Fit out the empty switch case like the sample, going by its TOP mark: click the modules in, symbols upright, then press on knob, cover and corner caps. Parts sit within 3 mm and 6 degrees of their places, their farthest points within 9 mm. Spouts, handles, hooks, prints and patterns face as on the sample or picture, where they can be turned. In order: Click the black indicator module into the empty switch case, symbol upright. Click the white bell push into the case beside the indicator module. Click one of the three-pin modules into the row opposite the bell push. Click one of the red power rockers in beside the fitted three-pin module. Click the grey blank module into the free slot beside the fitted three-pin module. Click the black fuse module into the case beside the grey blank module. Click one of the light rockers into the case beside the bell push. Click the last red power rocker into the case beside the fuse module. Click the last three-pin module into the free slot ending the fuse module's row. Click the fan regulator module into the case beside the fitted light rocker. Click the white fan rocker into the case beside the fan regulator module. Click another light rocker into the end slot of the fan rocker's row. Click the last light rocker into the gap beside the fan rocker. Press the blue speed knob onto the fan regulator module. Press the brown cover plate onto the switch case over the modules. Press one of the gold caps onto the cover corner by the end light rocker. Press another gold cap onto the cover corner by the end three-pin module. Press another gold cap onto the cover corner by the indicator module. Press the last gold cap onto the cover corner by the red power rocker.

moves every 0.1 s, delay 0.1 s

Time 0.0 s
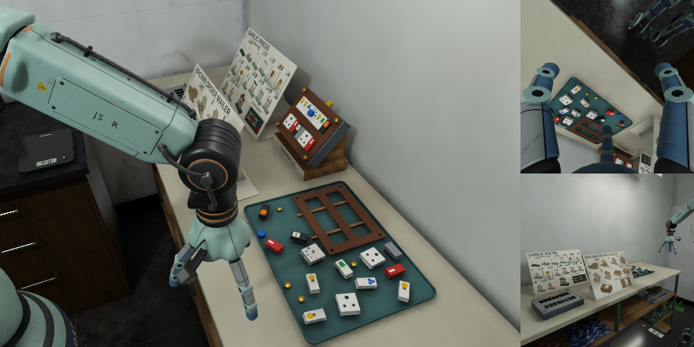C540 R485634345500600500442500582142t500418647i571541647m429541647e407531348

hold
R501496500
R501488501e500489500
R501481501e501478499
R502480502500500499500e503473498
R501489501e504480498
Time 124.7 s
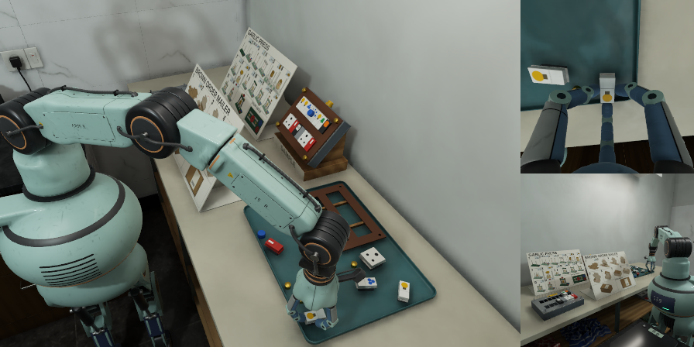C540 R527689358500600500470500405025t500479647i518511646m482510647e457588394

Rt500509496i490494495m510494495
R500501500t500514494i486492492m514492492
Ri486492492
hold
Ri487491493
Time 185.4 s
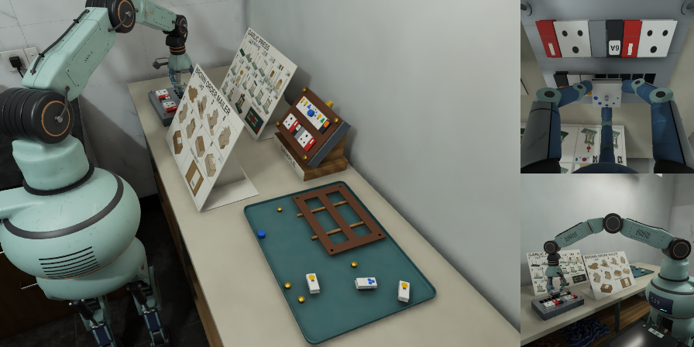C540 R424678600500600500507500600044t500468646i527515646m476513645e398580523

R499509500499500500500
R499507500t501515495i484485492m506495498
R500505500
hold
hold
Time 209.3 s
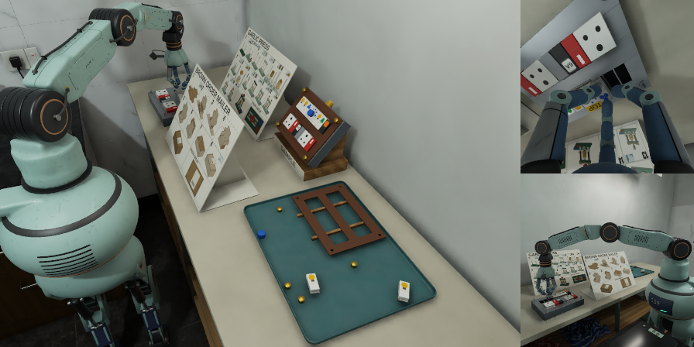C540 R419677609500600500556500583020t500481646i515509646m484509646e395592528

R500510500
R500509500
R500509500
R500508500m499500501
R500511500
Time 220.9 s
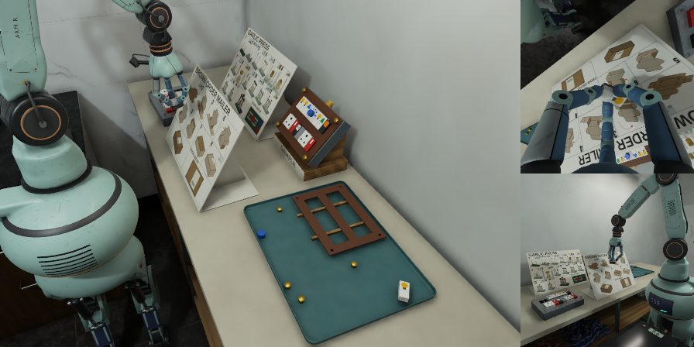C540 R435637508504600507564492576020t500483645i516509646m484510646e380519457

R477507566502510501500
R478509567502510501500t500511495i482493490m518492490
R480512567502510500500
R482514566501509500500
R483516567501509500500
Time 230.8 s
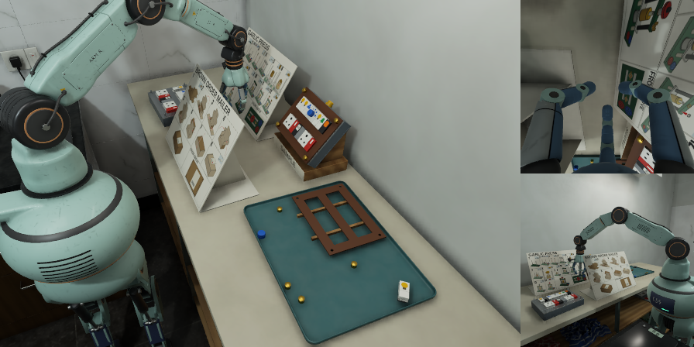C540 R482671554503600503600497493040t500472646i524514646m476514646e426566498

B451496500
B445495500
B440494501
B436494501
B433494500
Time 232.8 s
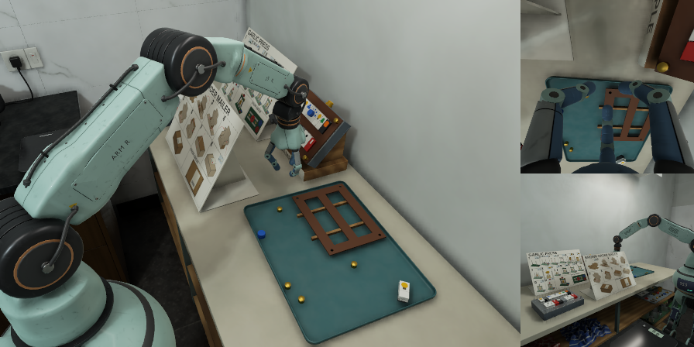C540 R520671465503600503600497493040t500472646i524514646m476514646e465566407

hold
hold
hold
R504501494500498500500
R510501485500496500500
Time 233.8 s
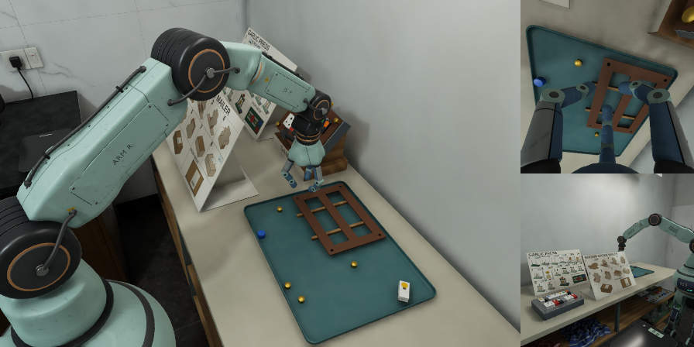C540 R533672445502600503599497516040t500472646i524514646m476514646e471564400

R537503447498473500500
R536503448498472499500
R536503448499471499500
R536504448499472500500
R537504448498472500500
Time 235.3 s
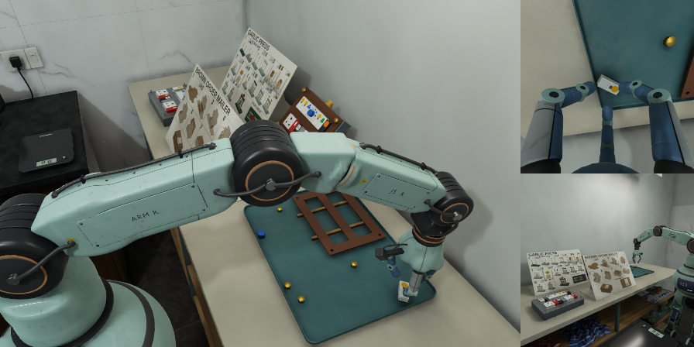C540 R582680372500600500533500595040t500472646i524514646m476514646e501585361

hold
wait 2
R500503500
R500508500
R500513501
R500515501
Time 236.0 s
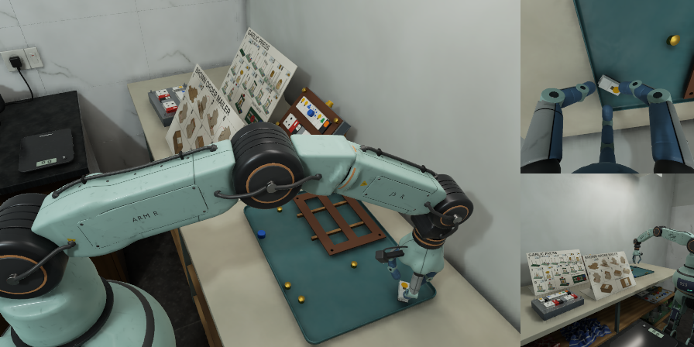C540 R582681372500600500533500594040t500472646i524514646m476514646e501587361

R500515500
R500514500
R500510500
R500506500
hold
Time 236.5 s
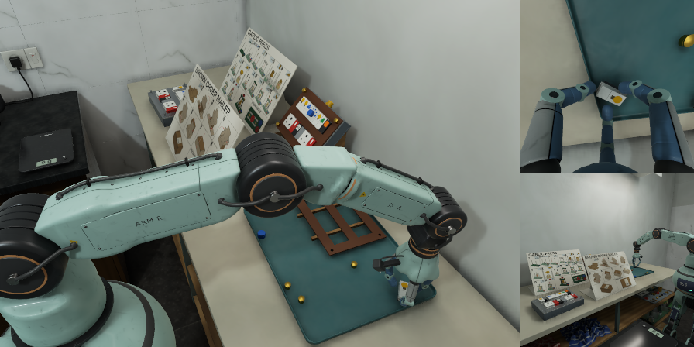C540 R582688372500600500533500594040t500472646i524514646m476514646e502591361

hold
R500500500t500506500i495497500m505497500
Rt500503500i499499500m501499500
Rt500506498i493496497m507495497
Rt500505500i496498500m504497500
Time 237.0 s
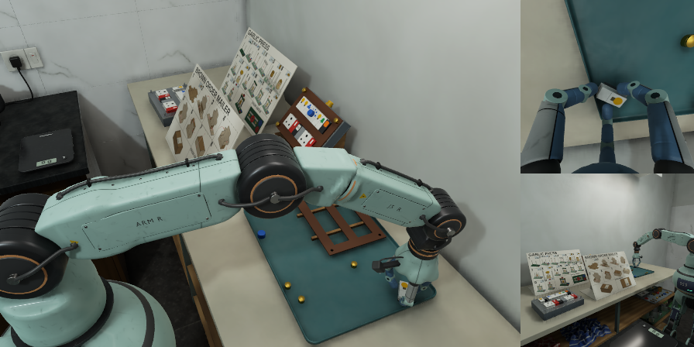C540 R582689372500600500533500594033t500476646i522512646m478513646e502592361

Rt500504501i497498501m503498501
Rm502499501
Rt500498500i497498500m504498500
Rt500503499i497498499m503498499
Rt500509496i490495495m509495495
Rt500513495i485492492m514492492
Rt500512495i484491492m515492492
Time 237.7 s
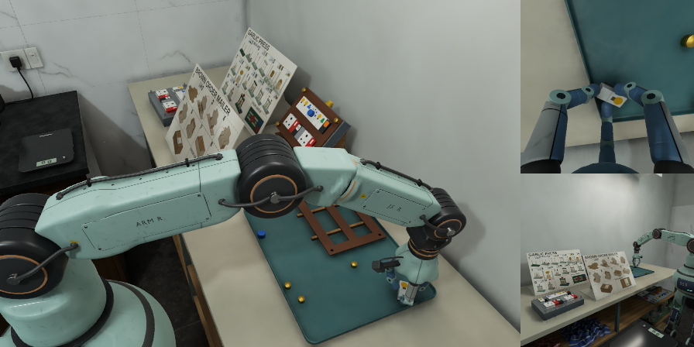C540 R582689372500600500533500594023t500481646i518510646m483509646e502592361

Rt500511495i485491492m515492492
hold
Ri485492492
hold
R500499500
R500492500
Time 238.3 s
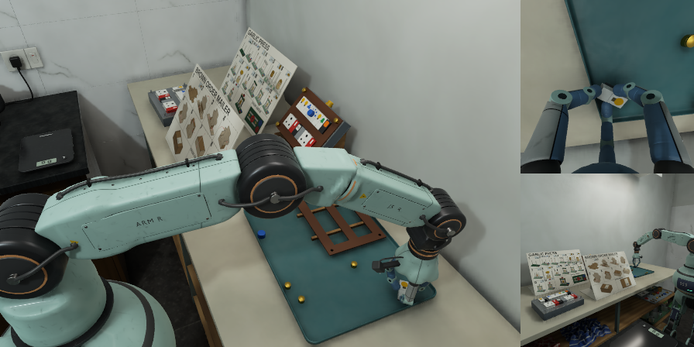C540 R582689372500600500533500594021t500482646i516509646m484509646e502592361

R499483502
R494475510500501500500
R487471521500503500500
R477475535500506500500
R469482547500509501500
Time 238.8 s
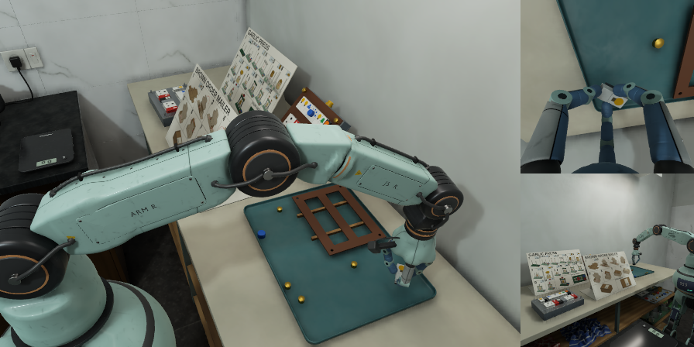C540 R578678379501600500536500593021t500482646i516509646m484509646e499583363

R465487552500512501500
R465489553500513500500t500512495i484492492m516493492
R465491553500514500500t500512494i483492491m517492491
R464492552501515500500
R465491552501515500500
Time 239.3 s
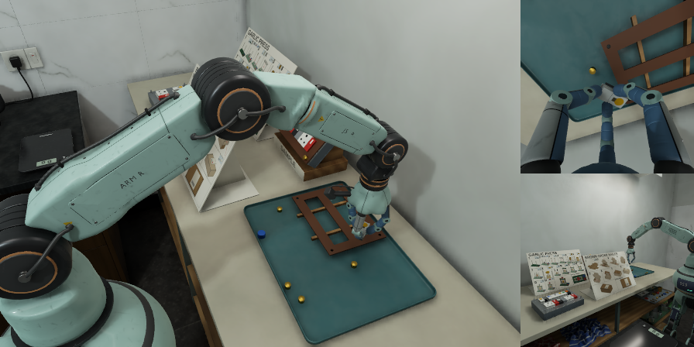C540 R560672407501600500557500582020t500483646i516509646m484509646e488568378

R464491553501515500500
R464492553501515500500
R464492552501515500500
R464492552500514501500
R465493552500513501500
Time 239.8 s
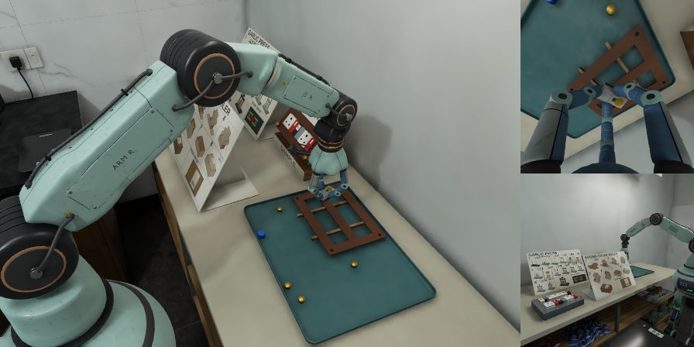C540 R541667436502600501577498563020t500483645i516510646m484509646e476562392

R465493553501512500500
R466493550501510500500
R469494545501506500500
R474495537501503500500
R482496527t500511495m517493491
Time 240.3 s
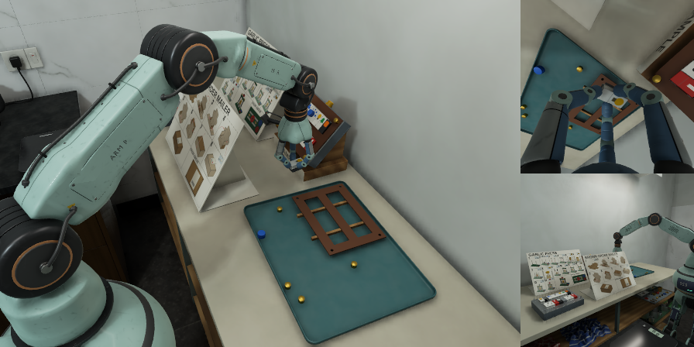C540 R523664462502600501587498549020t500483645i516510646m484509646e466564405

R489497517
R495499508
hold
hold
hold
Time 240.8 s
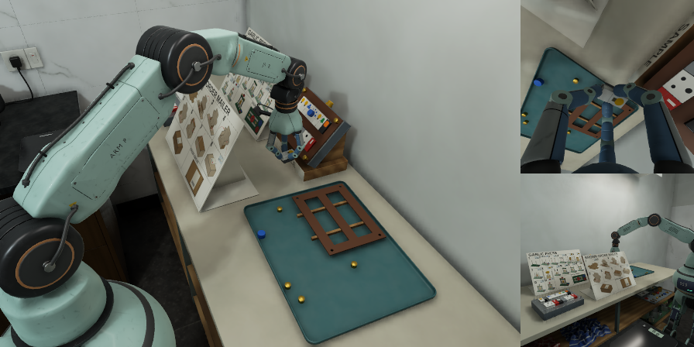C540 R519663469502600501587497548020t500483645i516509646m484510646e463565408

Ri482492491 B502500500
B509501500
B518502500
B528502500
R498501502499500500500 B537503500
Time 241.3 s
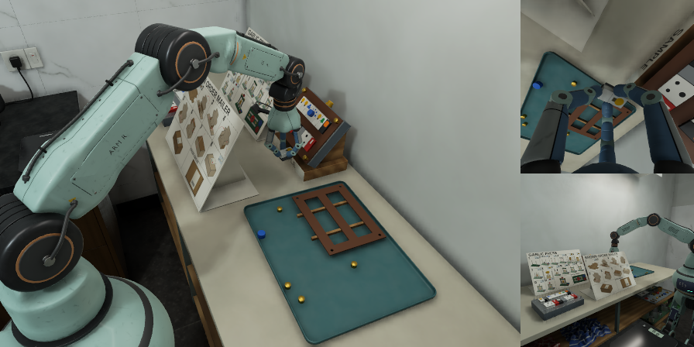C540 R517662473502600502587497548020t500483645i516510646m484510646e462565412

B545504499
B552504499
B558505500
B562505500
B566505500
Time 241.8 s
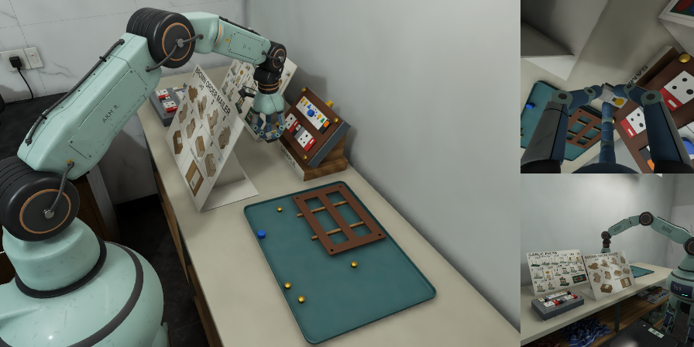C540 R506663498502600501588498548020t500483645i516510646m484510646e452565435

B568506499
B569506499
Ri482493490m518494491 B568506500
B566505500
B563505499
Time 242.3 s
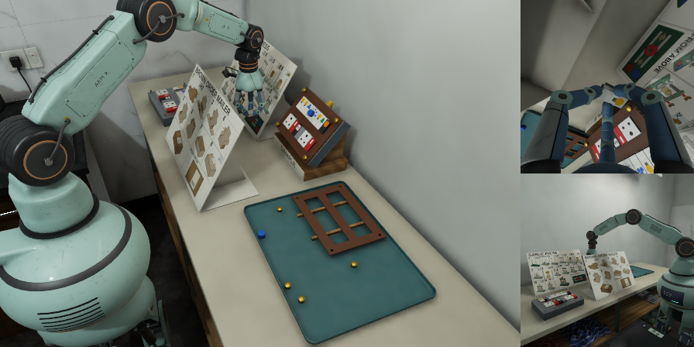C540 R492663533502600501588498548020t500483645i516510646m484510646e438565469

B558505499
B553505500
B546504500
B538503500
B530502500
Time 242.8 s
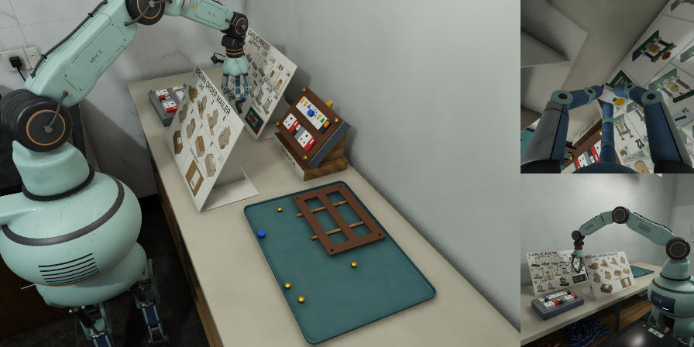C540 R481663560502600501588498548020t500483645i517510646m484510646e426565497

B521502500
B511501500
Ri481493490
hold
hold
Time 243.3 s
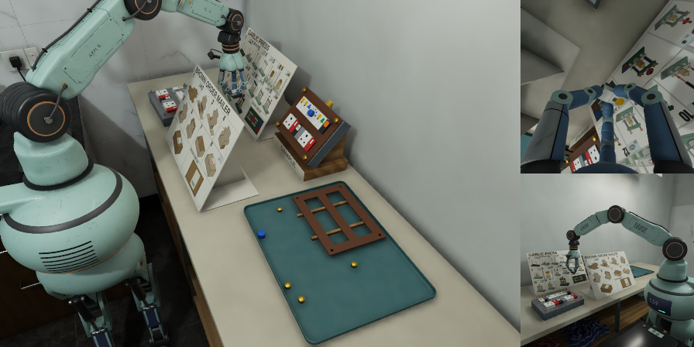C540 R478663567502600501588498548020t500483645i516510646m484510646e422565506

hold
hold
hold
hold
R494500504
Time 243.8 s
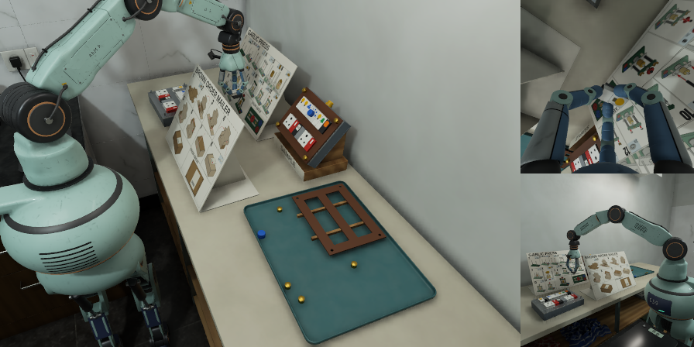C540 R478663566502600501588498548020t500484645i516510646m484510646e422565506

R487500510
R476501519
R466502526500501500500
R458503532
R454504535500501500500
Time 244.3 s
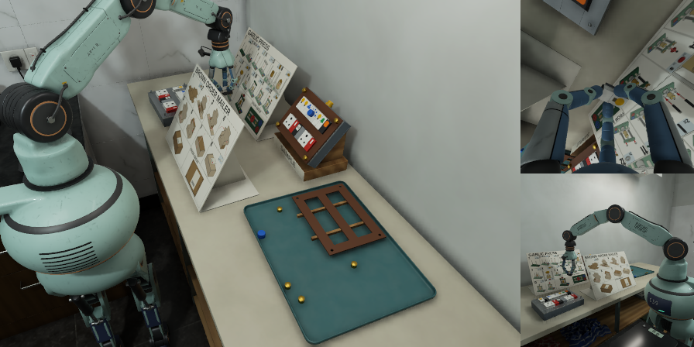C540 R466663576502600501588498547020t500484645i516510646m484510646e417566510

R451505537500501500500
R450505537501501500500
R450507536501501500500
R451509535500502501500t500509496i480493490
R451511535
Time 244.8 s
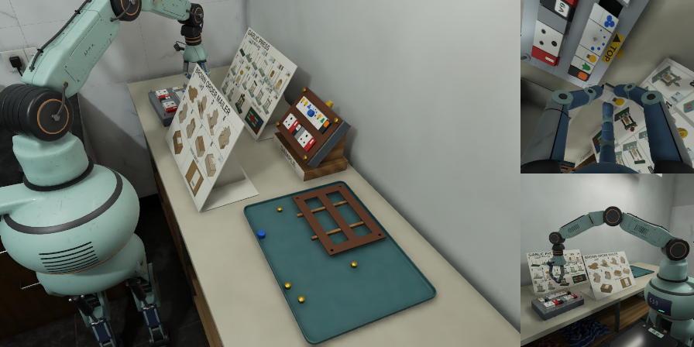C540 R439666596503600501589497545020t500484645i516510646m484510646e405571520

R453513532501501500500
R458515527
R466516521
R477514513
R487511507
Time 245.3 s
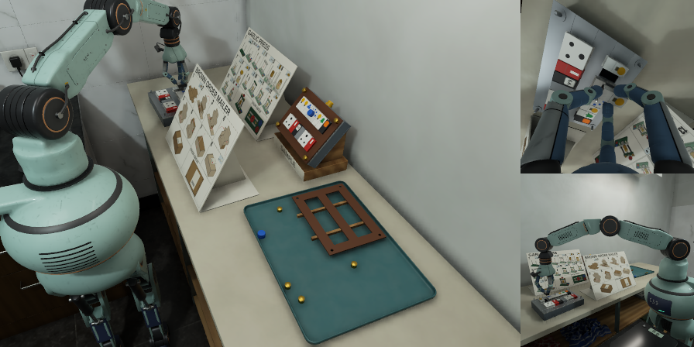C540 R417674610503600501590497544020t500483645i516511646m484510646e394584529

R494506503
hold
hold
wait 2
R500501500
R500502499499500501500
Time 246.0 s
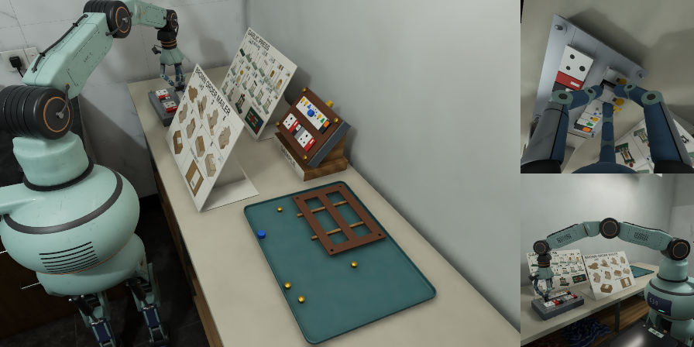C540 R415676612502600502590497544020t500483645i516511646m484510646e392586530

R500505498
R500507498
R500509499
R500509500
R500507500
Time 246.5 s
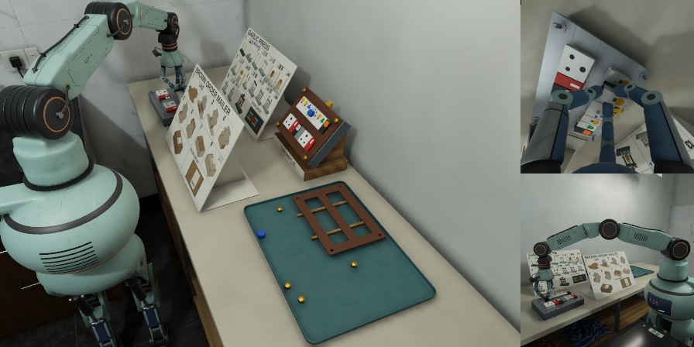C540 R415679611501600501590498544020t500483645i516511646m484510646e393588531

R500505500
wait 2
Rt500507497i485495493m514496494
Rt500502499i495498498m505498498
Rt500499500i501500500m499500500
Rt500497500i503502500m498501500
Rt500495500i504502500m496502500
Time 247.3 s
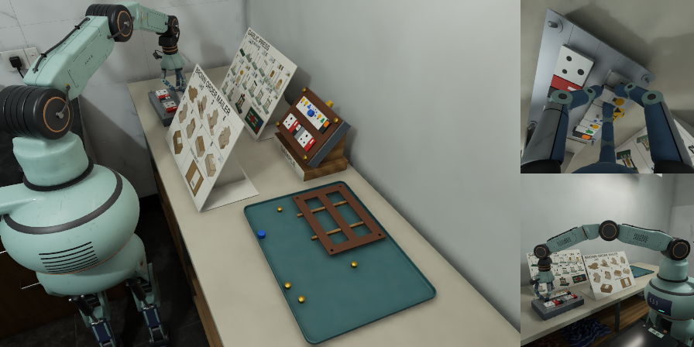C540 R415681611502600501590498544023t500482646i517511646m483511646e393589531

Ri503502500m497502500
Rt500497500
Rt500497500m498501500
R500498500i501500500
R500490500t500497501
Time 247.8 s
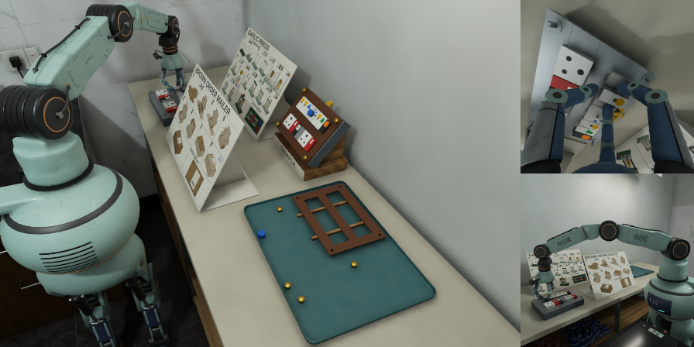C540 R415681611501600501590498544033t500476646i521513646m479513646e393589531

R500483500500498500500i501500500
R501487503500486501500m499500501
R502495507499472501500t500503500i497498500m503498500
R503501509499466501500t500509497i489493496m510494496
R503501508499468501500t500504500i497498500m504498500
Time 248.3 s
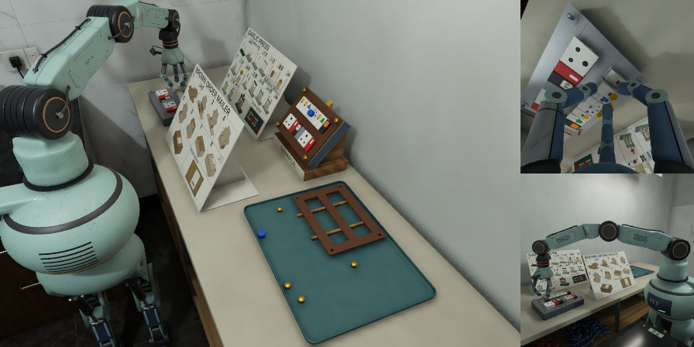C540 R416676613500600500574500567032t500476646i521512646m479512646e393590531

R502500504500480500500t500504499i495497498m505497498
Rt500514494i483490490m518489490
R500499500500499500500t500504499i494497498m505496498
Rt500513494i484491491m515491491
Rt500491504i511507506m489507506
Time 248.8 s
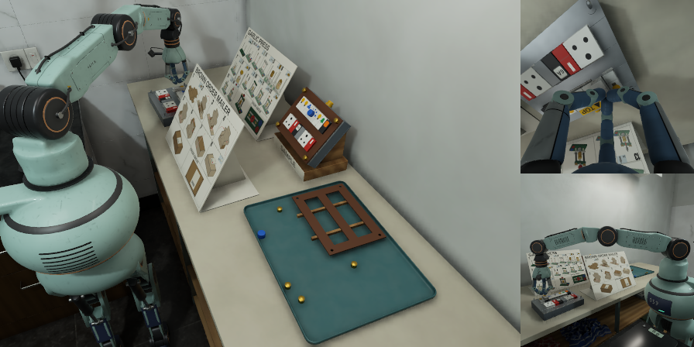C540 R416676614500600500556500583003t500488643i507504641m493504641e394596532

R500501500
R500504500i511507506
R500508500t500496502
R500510501t500499501
R500510501
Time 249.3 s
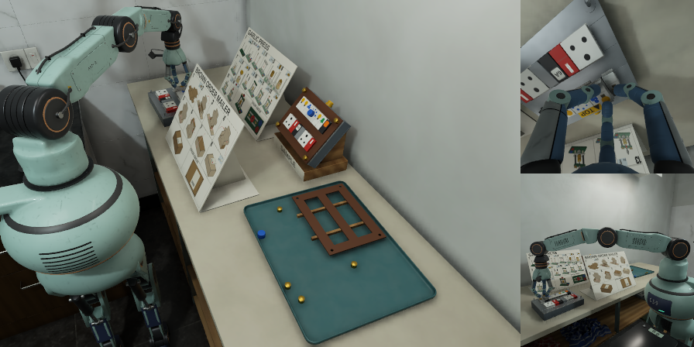C540 R416679614500600500556500583024t500480646i517510646m483510646e394598532

R500508500
R500508500m499501501
R500508500
R500511500
R500514501m499500502
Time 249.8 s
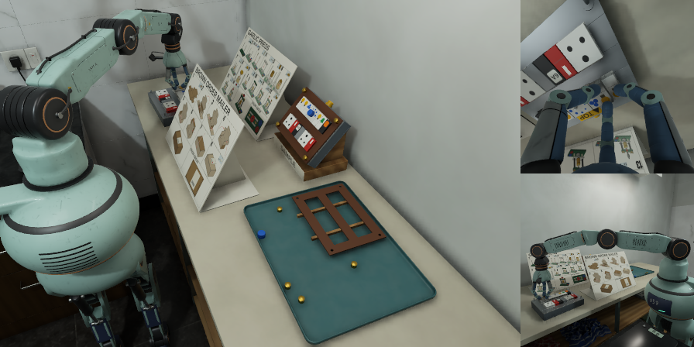C540 R416681614500600500556500583023t500480646i517510647m484510645e394600532

R500515501
R500513500m498501503
Rm497501502
Rm497502502
hold
R500511500t500499501m496502502
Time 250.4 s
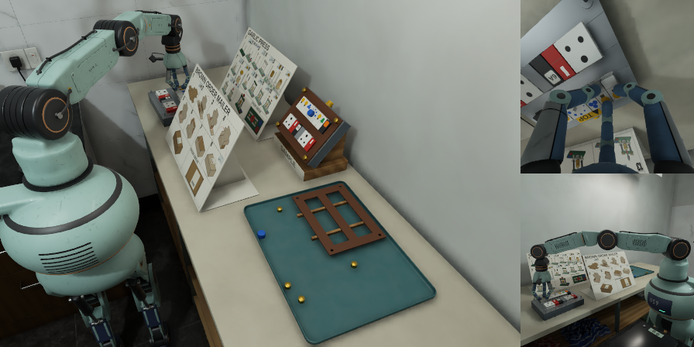C540 R416682614500600500556500583022t500480646i517509646m484509646e394601532

R500504500i500502501
R499495498
R494486489500502500500t500499501m495502502
R489478477500503500500m498501500
R488475463500504500500t500498500i502500500
R491475451500506500500
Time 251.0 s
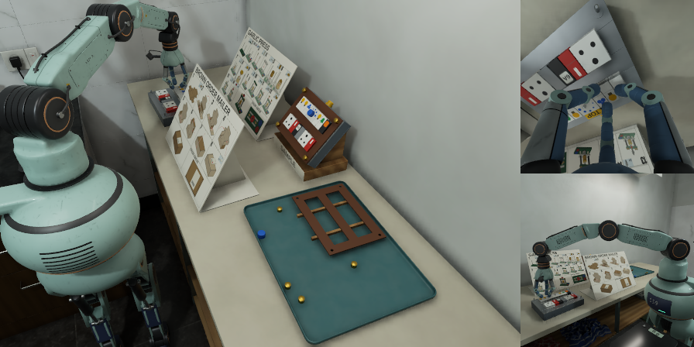C540 R414677610500600500558500582026t500480647i517511647m480511648e392585530

R496474442499508500500
R501475438499509500500
R505476439499509500500t500506500i495497500m506497500
R508477439499510501500
R511478439499511501500t500506500i495497500
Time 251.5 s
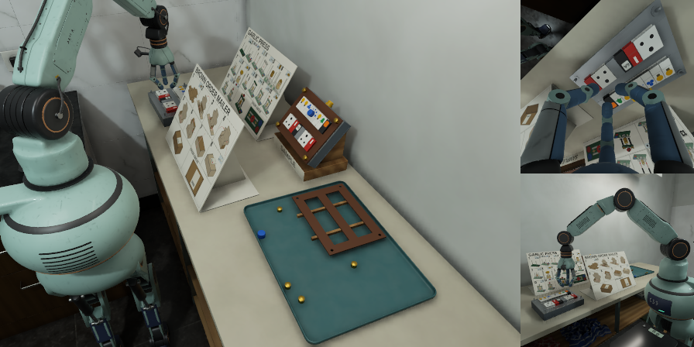C540 R412663580501600501568499573027t500479647i518511647m481511647e389550511

R513479439498512500500t500506499i495497499m506496499
R515481440498512500500t500506499i495497499m506497499
R516482439498512500500t500505500i495497500
R518483440499512500500t500508496i489494494m511494494
R519484439499513500500t500501500i498499500m501499500
